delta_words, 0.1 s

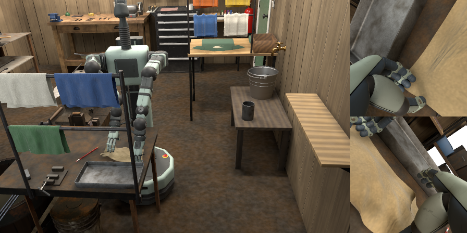R -381 965 1447, -2 99 -12, -11 -12 -99, 81, tips 12 -31 89, 18 110 89, 3 111 91, -10 111 88. L -239 985 1365, 12 93 34, 31 -36 88, 26, tips 12 -20 104, 17 -59 105, 3 -59 105, -11 -59 103. Base. Camera 1724, -2 47 88, 100 4 0

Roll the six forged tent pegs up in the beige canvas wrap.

R right 13 down 12 near 1 tipaway 4 cw 1t500500500i500500500m500500500r500500500 L right 2 down 5 away 2 cw 2 open 4t500500500i501492502m500500500r500500500 B500500500
